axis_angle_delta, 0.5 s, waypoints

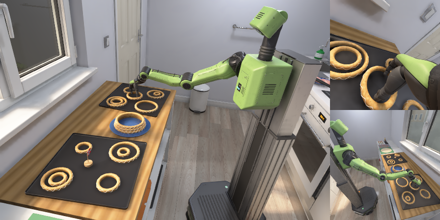R 624 -553 38, 1 -2 -100, 56 -83 2, 42, tips 17 1 126, 16 72 125, 6 43 74, -10 40 66. Base. Camera 691 932 758, -18 -85 -49, -98 16 7

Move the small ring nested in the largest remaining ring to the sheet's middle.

position: 0.1 0.1 -1.8; rotation: 0.02 -0.03 1.00 1.1; gripper: 5.6; thumb: 0.0 -1.1 -0.2; index: -0.1 0.8 0.1; middle: 0.0 0.0 0.0; ring: 0.0 0.0 0.0
base: 0.0 0.0 0.0
